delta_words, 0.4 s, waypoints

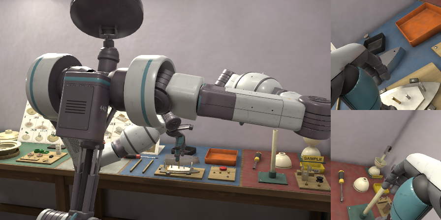R 373 344 1541, 21 95 22, 76 -30 57, 61, tips 21 17 153, 34 99 154, 9 99 154. L 70 582 1710, 0 100 2, -21 2 -98, 57, tips 21 -19 153, 34 -96 155, 9 -96 154. Base. Camera 677, 0 20 98, 100 0 0

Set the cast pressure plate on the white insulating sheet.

R right 0 open 1t500500500i500500500m500500500 L up 11 tipaway 0 open 1t500500500i500500500m500500500 B500500500
